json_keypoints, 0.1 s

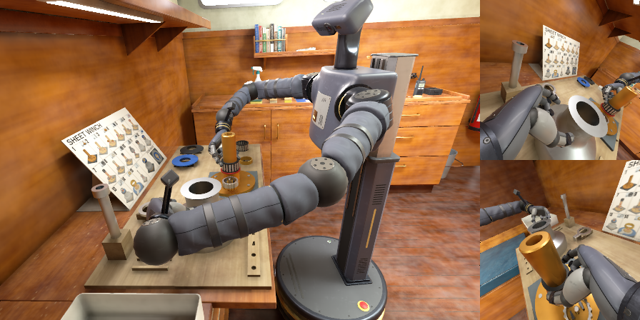R 463 46 121, -45 65 -61, 83 56 -1, 41, tips 15 8 125, 15 83 125, 7 45 63, -10 43 56, -22 41 51. L 581 343 143, -46 -75 -47, -86 51 1, 44, tips 15 -6 125, 15 -87 126, 6 -43 74, -10 -40 66, -21 -40 59. Base. Camera 454 867 510, -4 -90 -43, -100 6 -4
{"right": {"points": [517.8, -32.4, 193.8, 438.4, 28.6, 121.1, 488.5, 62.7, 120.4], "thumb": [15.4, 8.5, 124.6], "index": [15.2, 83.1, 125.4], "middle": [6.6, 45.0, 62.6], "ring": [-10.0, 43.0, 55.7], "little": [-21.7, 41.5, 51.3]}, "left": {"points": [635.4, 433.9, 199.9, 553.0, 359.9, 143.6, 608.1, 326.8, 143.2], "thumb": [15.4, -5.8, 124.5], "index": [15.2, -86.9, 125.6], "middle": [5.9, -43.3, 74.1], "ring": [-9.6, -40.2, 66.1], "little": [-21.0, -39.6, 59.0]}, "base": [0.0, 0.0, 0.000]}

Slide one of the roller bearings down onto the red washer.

{"right": {"points": [517.4, -32.9, 195.3, 444.3, 32.3, 122.4, 481.9, 58.0, 121.9], "thumb": [15.4, 14.5, 124.1], "index": [15.7, 76.6, 124.9], "middle": [6.6, 45.0, 62.5], "ring": [-10.1, 42.8, 55.6], "little": [-21.3, 41.5, 51.4]}, "left": {"points": [635.3, 433.9, 200.0, 553.0, 359.9, 143.7, 608.0, 326.8, 143.3], "thumb": [15.4, -5.3, 124.5], "index": [15.2, -87.0, 125.5], "middle": [5.7, -43.5, 73.8], "ring": [-9.7, -40.1, 65.9], "little": [-20.7, -39.6, 59.0]}}
